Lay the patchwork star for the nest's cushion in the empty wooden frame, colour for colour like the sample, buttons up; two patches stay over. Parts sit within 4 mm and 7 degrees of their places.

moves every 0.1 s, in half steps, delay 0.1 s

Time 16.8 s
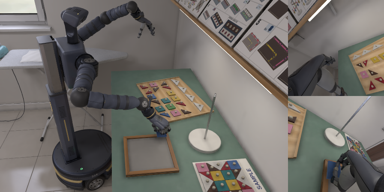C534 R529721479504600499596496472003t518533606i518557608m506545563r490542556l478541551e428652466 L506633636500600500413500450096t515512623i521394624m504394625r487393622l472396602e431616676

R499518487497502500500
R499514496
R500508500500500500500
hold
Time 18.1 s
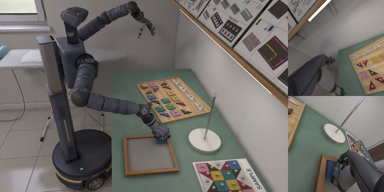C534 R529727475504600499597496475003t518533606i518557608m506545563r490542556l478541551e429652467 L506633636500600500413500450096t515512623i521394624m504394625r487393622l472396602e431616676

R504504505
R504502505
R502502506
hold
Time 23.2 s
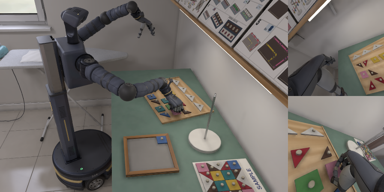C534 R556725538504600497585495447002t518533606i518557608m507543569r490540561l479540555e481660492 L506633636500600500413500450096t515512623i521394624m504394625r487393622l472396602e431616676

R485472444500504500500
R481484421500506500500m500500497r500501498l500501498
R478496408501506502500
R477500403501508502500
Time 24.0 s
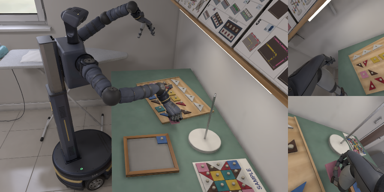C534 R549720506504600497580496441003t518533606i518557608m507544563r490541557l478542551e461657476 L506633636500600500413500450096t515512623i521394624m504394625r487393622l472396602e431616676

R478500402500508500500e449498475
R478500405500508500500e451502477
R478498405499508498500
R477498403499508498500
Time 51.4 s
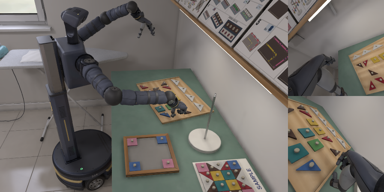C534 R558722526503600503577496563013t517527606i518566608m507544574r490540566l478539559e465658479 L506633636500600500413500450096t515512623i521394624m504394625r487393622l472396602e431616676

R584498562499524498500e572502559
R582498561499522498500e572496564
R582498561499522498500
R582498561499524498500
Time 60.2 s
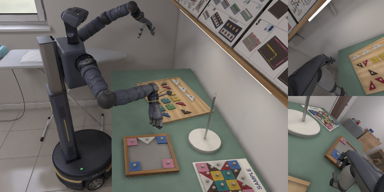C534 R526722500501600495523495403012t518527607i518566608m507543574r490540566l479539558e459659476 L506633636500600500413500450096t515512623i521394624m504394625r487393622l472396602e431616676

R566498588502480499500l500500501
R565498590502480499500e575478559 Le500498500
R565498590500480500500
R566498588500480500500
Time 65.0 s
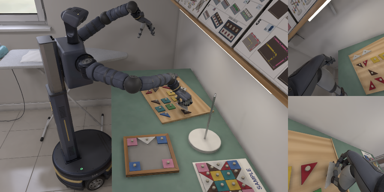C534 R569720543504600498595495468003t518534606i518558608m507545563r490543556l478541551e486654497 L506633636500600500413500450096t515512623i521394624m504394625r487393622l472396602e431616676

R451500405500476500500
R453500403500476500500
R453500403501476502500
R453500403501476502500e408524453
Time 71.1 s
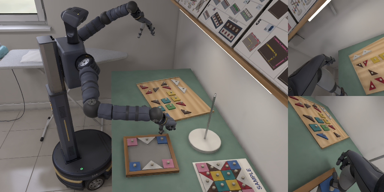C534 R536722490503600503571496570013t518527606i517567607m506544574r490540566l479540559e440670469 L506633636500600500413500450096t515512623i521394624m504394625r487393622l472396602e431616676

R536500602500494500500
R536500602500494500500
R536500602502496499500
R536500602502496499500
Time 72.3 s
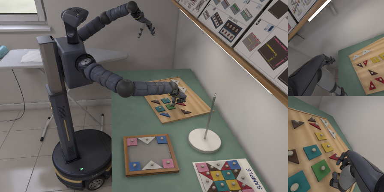C534 R559722555502600503563496577013t518527606i517567607m506544574r490540566l479540559e479653490 L506633636500600500413500450096t515512623i521394624m504394625r487393622l472396602e431616676

R536498602502494499500e560484578
R536498602500496500500
R537498600499496498500
R536500602500494500500
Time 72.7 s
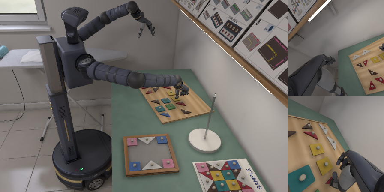C534 R567722577502600503560496580013t518527606i517567607m506544574r490540566l479540559e492650507 L506633636500600500413500450096t515512623i521394624m504394625r487393622l472396602e431616676

R536500602
R537500600502496499500
R536502599500494497500e530518604
R531510587e522522598
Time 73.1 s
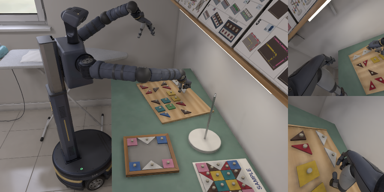C534 R575722599502600504557496582013t518527606i517567607m506544574r490540566l479540559e501653527 L506633636500600500413500450096t515512623i521394624m504394625r487393622l472396602e431616676

R526514573500498497500e512526587
R517514547500498500500
R510508526
R505504509
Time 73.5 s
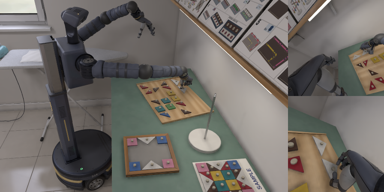C534 R579725613501600504555496583013t518527606i517567607m506544574r490540566l479540559e503658546 L506633636500600500413500450096t515512623i521394624m504394625r487393622l472396602e431616676

R503500503500500497500
R500498500
hold
hold
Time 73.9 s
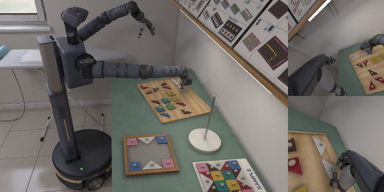C534 R580725613503600504555496583013t518527606i517567607m506544574r490540566l479540559e503659548 L506633636500600500413500450096t515512623i521394624m504394625r487393622l472396602e431616676

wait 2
Re500520494
hold
Re499528493
hold
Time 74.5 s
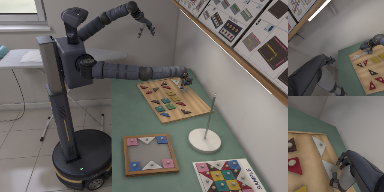C534 R580725613503600503555496583013t518527606i517567607m506544574r490540566l479540559e503662547 L506633636500600500413500450096t515512623i521394624m504394625r487393622l472396602e431616676

Re496526495
hold
Re499516498
hold
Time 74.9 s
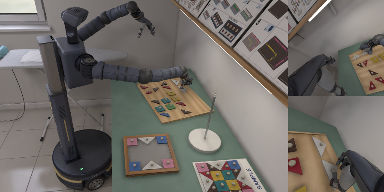C534 R580725613503600504555496583013t518527606i517567607m506544574r490540566l479540559e503666546 L506633636500600500413500450096t515512623i521394624m504394625r487393622l472396602e431616676

hold
hold
hold
R500514500t500505500i501495500
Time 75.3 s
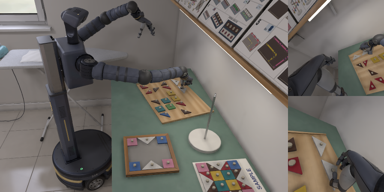C534 R580725613503600504555496583013t518527606i517567607m506544574r490540566l479540559e503667546 L506633636500600500413500450096t515512623i521394624m504394625r487393622l472396602e431616676

R500526500
R500524500i501495500
R501510502i500495500
Rt500501500i500495500
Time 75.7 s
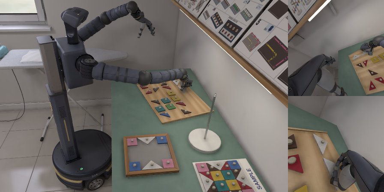C534 R580729613503600504555496583006t518532606i518561608m506544574r490540566l479540559e503669547 L506633636500600500413500450096t515512623i521394624m504394625r487393622l472396602e431616676

R498500501t499502500i500495500
Rt500499500i500499500
Rt500502498i500498498m500500499r500501499l500500499
Rt501504498i501496497m500500497r500500497l500500497
R500498500t501505498i501495497
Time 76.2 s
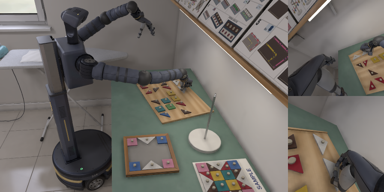C534 R580729613503600504555495583004t518532606i518558608m506544574r490540566l479540559e503670547 L506633636500600500413500450096t515512623i521394624m504394625r487393622l472396602e431616676

R500488500t500506498i501494498m500500497r500500497l501500498
R499478498m500500497r500500497l501501498
R498468494m500500497r500500497l501501498
R497464487i501494497m500500497r500500497l500500498
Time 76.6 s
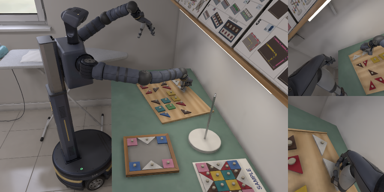C534 R580727613503600504555496583002t518534606i518558608m506544570r490540562l479540556e503669546 L506633636500600500413500450096t515512623i521394624m504394625r487393622l472396602e431616676

R490466467500512500500m500500497r500500497l500500498
R481474445500528500500
R476484420500544500500m500500497r500501498l500501498
R470494407501556502500
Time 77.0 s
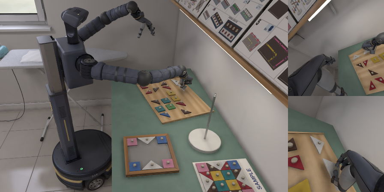C534 R578720607503600503563495578002t517534606i518558608m506544566r490540559l479540553e502664535 L506633636500600500413500450096t515512623i521394624m504394625r487393622l472396602e431616676

R466500403501562502500
R467500404501562502500m500501498r499501499l500501499e469474418
R468500403501564502500
R468500403500564503500
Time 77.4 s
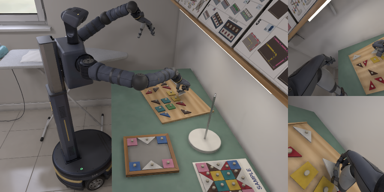C534 R572720586505600502590495544002t517534606i518558608m506544563r490541557l479541552e496658514 L506633636500600500413500450096t515512623i521394624m504394625r487393622l472396602e431616676

R468500403498564501500t501505498r500501499
R470500402498564501500
R470500402498564501500
R468500403498564501500
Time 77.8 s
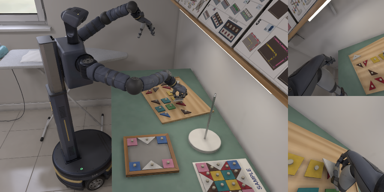C534 R565720565505600500600495499003t518534606i518558608m506545562r490542556l478542551e489657502 L506633636500600500413500450096t515512623i521394624m504394625r487393622l472396602e431616676

R468500403498564501500
R469500400500564503500
R469500400500564503500
R469500400498564501500e480496477
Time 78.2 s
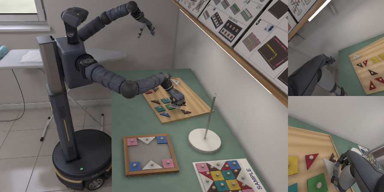C534 R558720543505600499589495454003t518534606i518558608m506545562r490542556l478542551e483658494 L506633636500600500413500450096t515512623i521394624m504394625r487393622l472396602e431616676

R470500402498564501500e483496480
R470500402500564503500e484498482
R467502401500564503500e483500483
R469500400500564503500
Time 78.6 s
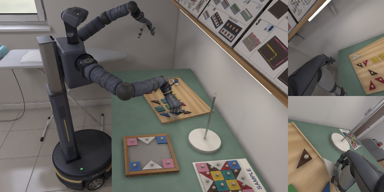C534 R552720522503600497558496419003t518534606i518558608m506545562r490542556l478542551e478657489 L506633636500600500413500450096t515512623i521394624m504394625r487393622l472396602e431616676

R469500400498564501500
R468500403498562501500
R468500403498562501500
R470498402500562503500
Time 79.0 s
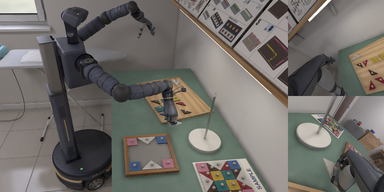C534 R545720500501600496515496401003t518534606i518558608m506545562r490542556l478542551e474657485 L506633636500600500413500450096t515512623i521394624m504394625r487393622l472396602e431616676

R469500400500564503500
R470500402500564500500
R470498402499562498500
R468500403498560501500
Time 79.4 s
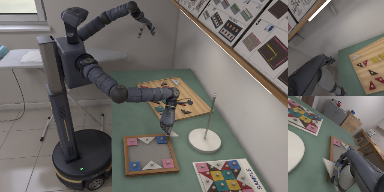C534 R539720479499600496468496405003t518534606i518558608m506545562r490542556l478542551e472658483 L506633636500600500413500450096t515512623i521394624m504394625r487393622l472396602e431616676

R471504412498554501500
R478506426500546500500
R485512449500534500500
R491518471497522500500
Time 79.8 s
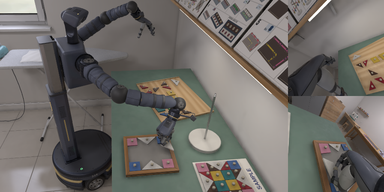C534 R533721460497600497433496426003t518534606i518558608m506545562r490542556l478542551e473658484 L506633636500600500413500450096t515512623i521394624m504394625r487393622l472396602e431616676

R494518487497510500500
R499514496
R499508498
hold
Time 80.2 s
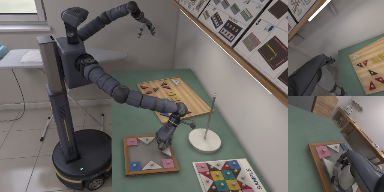C534 R532724456497600497426495433003t518534606i518558608m506545562r490542556l478542551e475659486 L506633636500600500413500450096t515512623i521394624m504394625r487393622l472396602e431616676

hold
hold
R498502501500502500500
R498504501
R498506501
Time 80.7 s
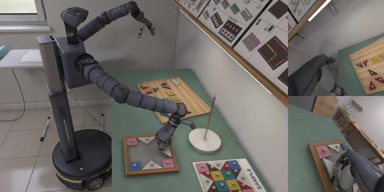C534 R531725456497600497426495433003t518534606i518558608m506545562r490542556l478542551e475660486 L506633636500600500413500450096t515512623i521394624m504394625r487393622l472396602e431616676

R500508500
R500512500
R498512501
R501508502
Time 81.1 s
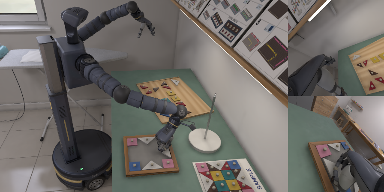C534 R531727456497600497425495434003t518534606i518558608m506545562r490542556l478542551e475660487 L506633636500600500413500450096t515512623i521394624m504394625r487393622l472396602e431616676

R504502502
R504500502
R504502502
hold
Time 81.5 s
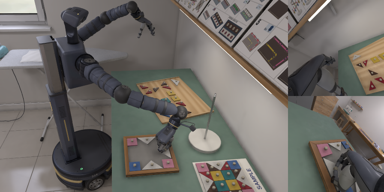C534 R532728456496600497425495434003t518534606i518558608m506545562r490542556l478542551e476660487 L506633636500600500413500450096t515512623i521394624m504394625r487393622l472396602e431616676

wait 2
R501500502t500503499i500497499
R501498502t500500501i500499500
Rt500498500i500501500
R500496500t500497500i500503500
